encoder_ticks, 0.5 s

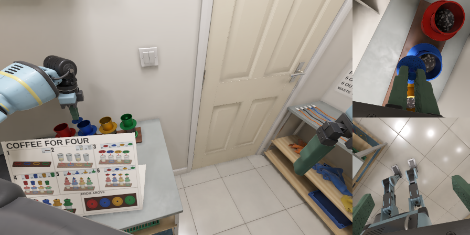R joints 129 50 -77 128 -58 104 -88, 300 -198 414, 0 0 -100, -14 -99 0, 110. L joints 92 63 -69 69 -106 104 131, 488 567 225, -11 13 -98, 79 61 -1, 11. Torso joints 487. Base. Head 15 40. Camera 136 22 619, 74 20 -64, 26 -97 0
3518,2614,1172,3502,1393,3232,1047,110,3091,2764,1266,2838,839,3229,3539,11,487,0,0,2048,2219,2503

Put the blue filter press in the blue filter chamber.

3518,2614,1172,3502,1394,3231,1048,110,3083,2686,1256,2660,807,3174,3532,0,487,0,0,2048,2217,2503
